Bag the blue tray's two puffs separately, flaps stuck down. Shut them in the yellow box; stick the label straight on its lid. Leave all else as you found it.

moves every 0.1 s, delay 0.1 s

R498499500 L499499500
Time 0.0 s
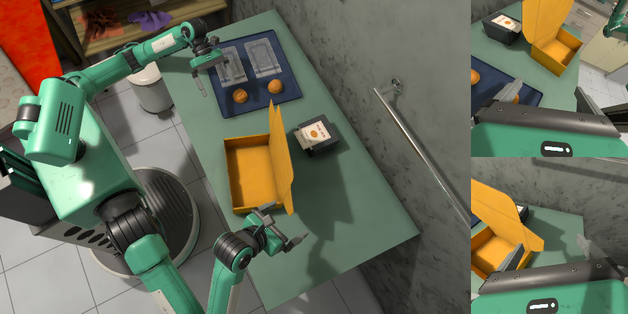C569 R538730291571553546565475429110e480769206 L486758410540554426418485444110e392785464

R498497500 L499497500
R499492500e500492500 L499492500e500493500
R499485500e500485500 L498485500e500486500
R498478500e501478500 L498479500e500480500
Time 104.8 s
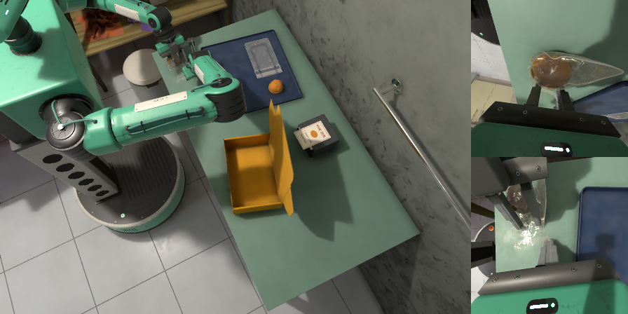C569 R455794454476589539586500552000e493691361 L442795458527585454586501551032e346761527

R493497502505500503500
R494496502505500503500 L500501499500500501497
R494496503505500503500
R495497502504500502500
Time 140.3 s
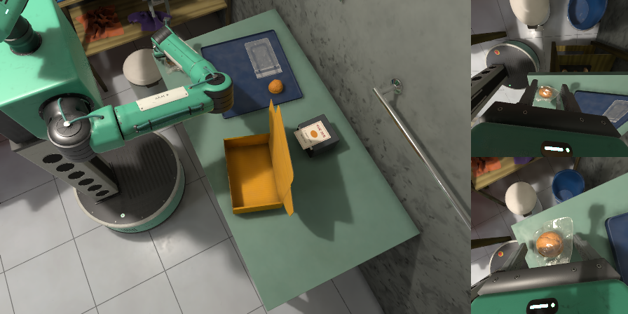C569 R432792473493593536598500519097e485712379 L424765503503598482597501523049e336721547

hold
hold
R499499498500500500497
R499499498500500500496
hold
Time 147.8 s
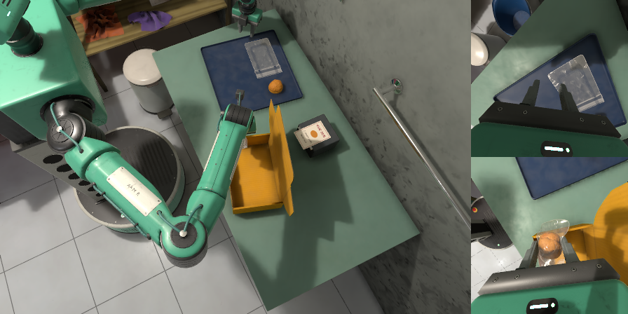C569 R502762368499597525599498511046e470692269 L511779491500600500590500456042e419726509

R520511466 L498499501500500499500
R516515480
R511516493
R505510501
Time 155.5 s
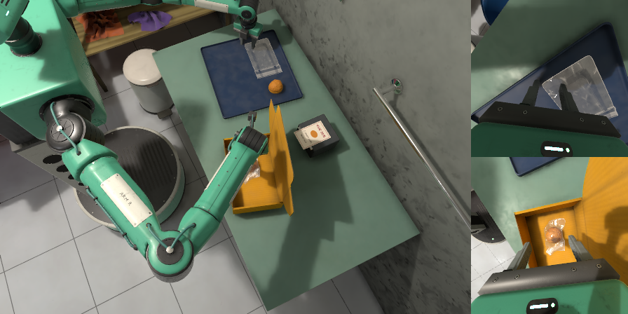C569 R510766354499597525599498511078e463694262 L512796489501600500589498454042e419733505

hold
hold
hold
L499501500
L499502500
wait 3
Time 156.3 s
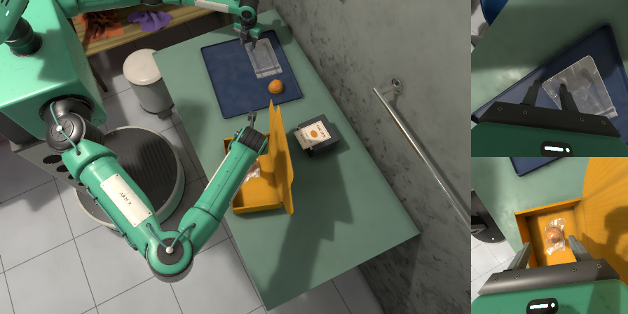C569 R510766354499597525599498511078e463694262 L513796489502600500589498454042e419733504

hold
hold
hold
hold
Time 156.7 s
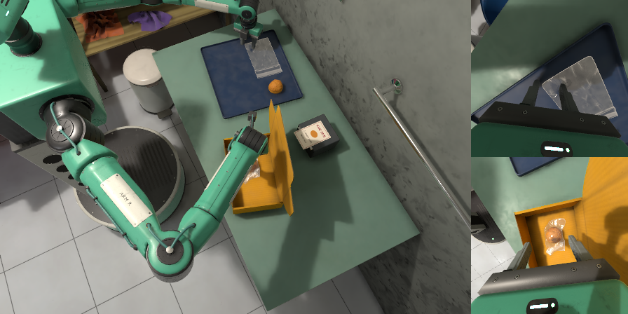C569 R510766354499597525599498511078e463694262 L513796489502600499589498454042e419733504

hold
hold
hold
hold
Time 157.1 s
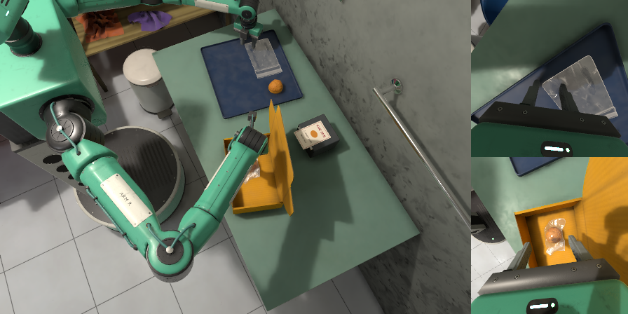C569 R510766354499597525599498511078e463694262 L513796489502600499589498454042e419733504

hold
hold
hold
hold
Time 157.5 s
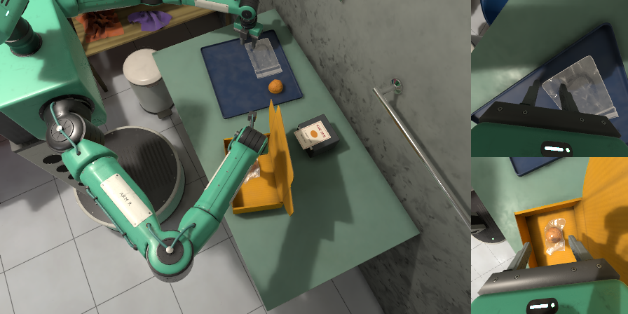C569 R510766354499597525599498511078e463694262 L513796489502600499589498454042e419733504

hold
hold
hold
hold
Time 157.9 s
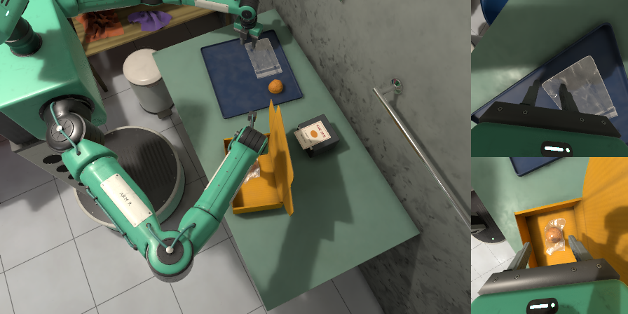C569 R510766354499597525599498511078e463694262 L513796489502600499589498454042e419733504

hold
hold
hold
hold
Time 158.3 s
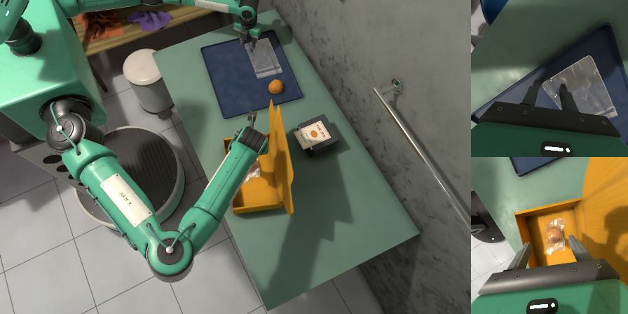C569 R510766354499597525599498511078e463694262 L513796489502600499589498454042e419733504

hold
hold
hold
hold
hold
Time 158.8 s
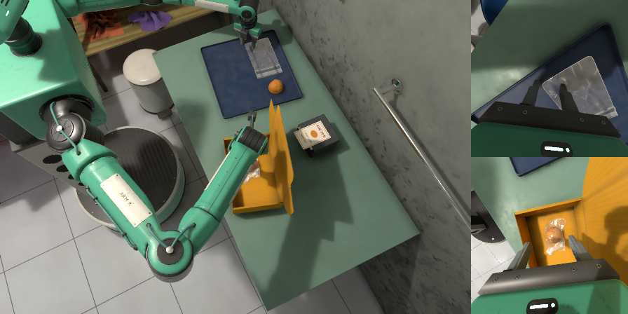C569 R510766354499597525599498511078e463694262 L513796489502600499589498454042e419733504

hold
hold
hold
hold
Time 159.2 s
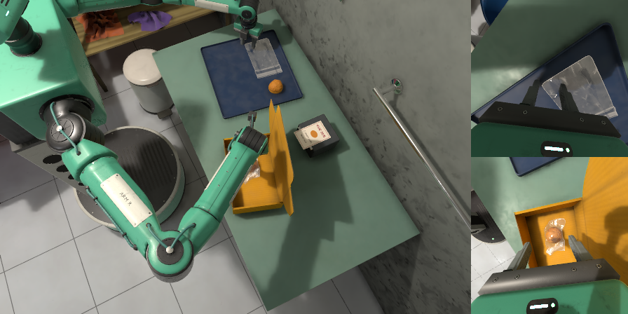C569 R510766354499597525599498511078e463694262 L513796489502600499589498454042e419733504

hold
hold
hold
L498503500499500499500
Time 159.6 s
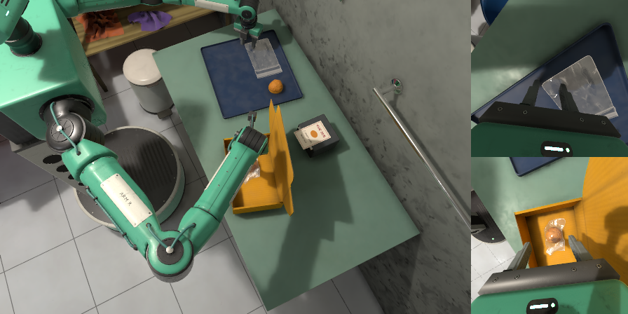C569 R510766354499597525599498511078e463694262 L513796489502600499589498454042e419733504

hold
hold
hold
hold
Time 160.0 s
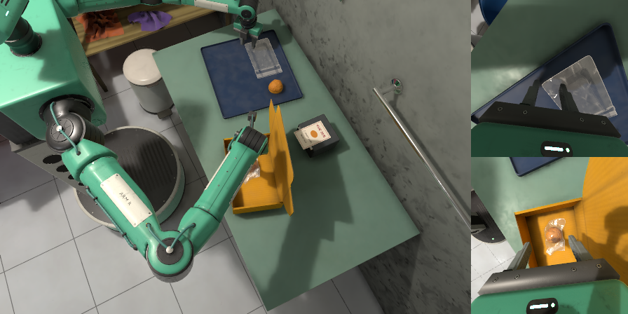C569 R510766354499597525599498511078e463694262 L513796489502600499589498454042e419733505

L498503500500500500500
hold
hold
hold
hold
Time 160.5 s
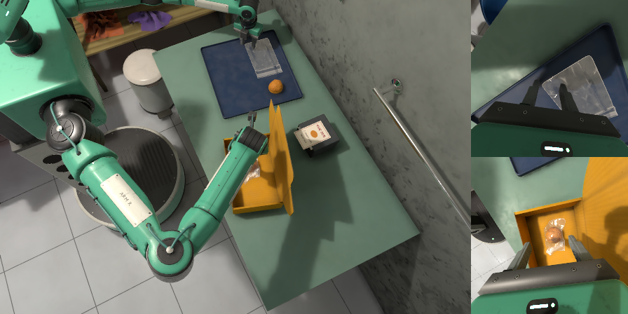C569 R510766354499597525599498511078e463694263 L513796489502600499589498454042e419733504

hold
hold
hold
hold
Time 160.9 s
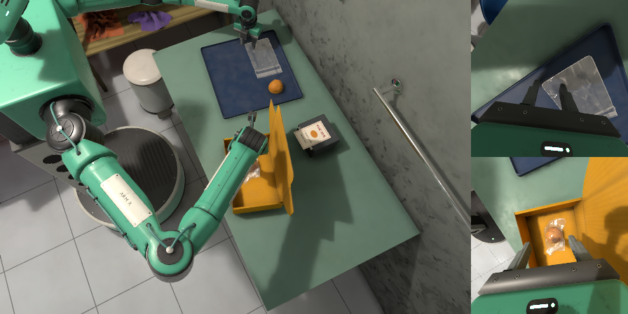C569 R510766354499597525599498511078e463694263 L513796489502600499589498454042e419733504

hold
hold
hold
hold
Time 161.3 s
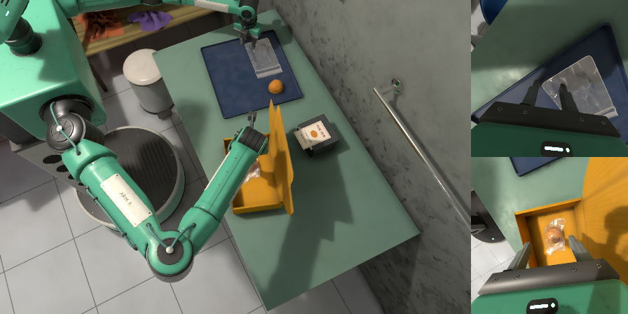C569 R510766354499597525599498511078e463694262 L513796489502600499589498454042e419733504

hold
hold
hold
hold
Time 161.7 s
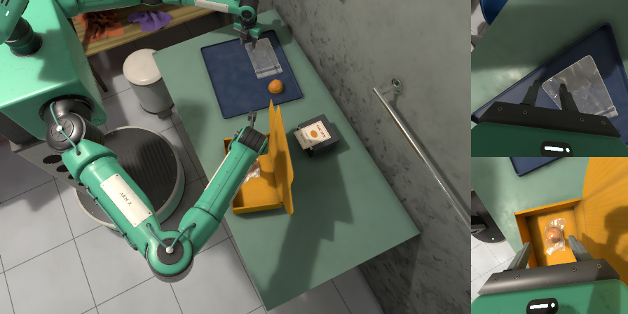C569 R510766354499597525599498511078e463694262 L513796489502600499589498454042e419733504

hold
L498503500500500500500
hold
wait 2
L498503501500500500493
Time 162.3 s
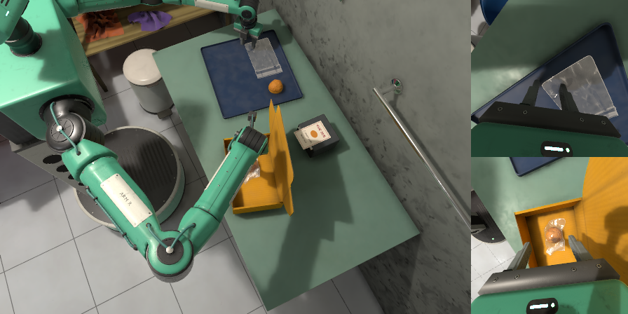C569 R510766354499597525599498511078e463694262 L513796489502600499589498454042e419733504

hold
L498503500500500500493
L498503500500500500493
hold
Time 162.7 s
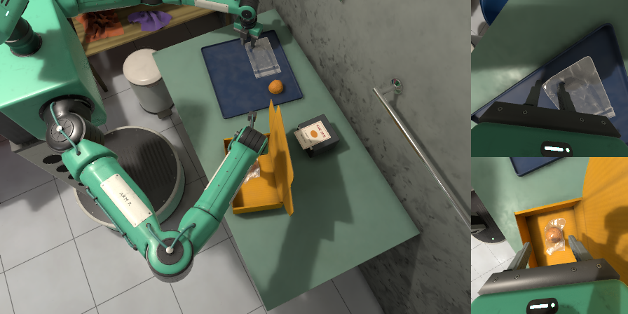C569 R510766354499597525599498511078e463694262 L513796489502600499589498454034e419733504

L498503501500500500493
hold
L497503501500500500493
hold
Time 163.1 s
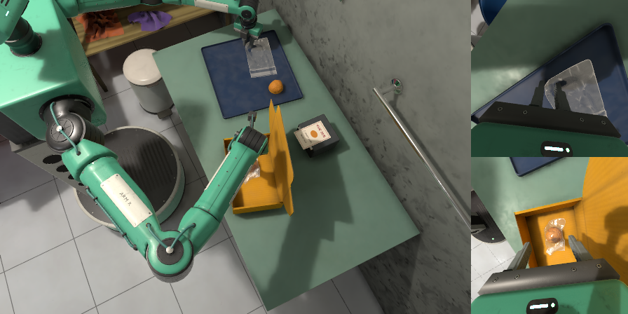C569 R510766354499597525599498511078e463694263 L513796489502600499589497454021e419733505

L497503501500500501493
hold
hold
L497503501500500501490
L497502501
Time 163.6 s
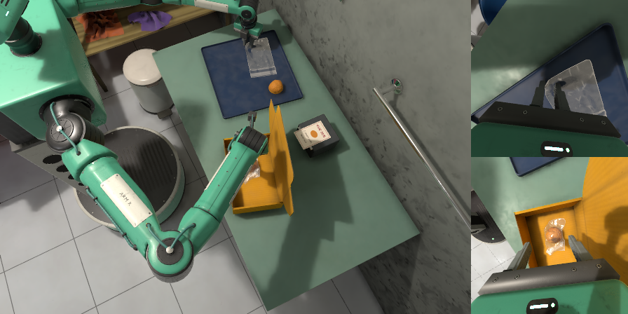C569 R510766354499597525599498511078e463694263 L513796489502600499589497454019e419733505

hold
hold
hold
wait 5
L497501501500500501492
